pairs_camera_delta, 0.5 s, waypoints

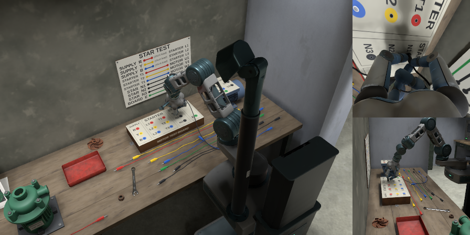R 3 -61 1780, 9 38 92, 5 -93 37, 0, tips 0 -24 157, 11 0 150, 0 -23 98, -6 0 149. Base. Camera 2006, -7 -74 -67

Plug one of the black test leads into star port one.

position x=+0 y=+5 z=+4 rotation rx=-0.4 ry=+0.1 rz=-0.3 thumb thumb_x=+0 thumb_y=-11 thumb_z=+0 index index_x=+11 index_y=+0 index_z=+3 middle middle_x=+0 middle_y=+0 middle_z=+0 ring ring_x=-16 ring_y=+0 ring_z=+5 | base forward=+0 left=+0 turn_left=+0.0
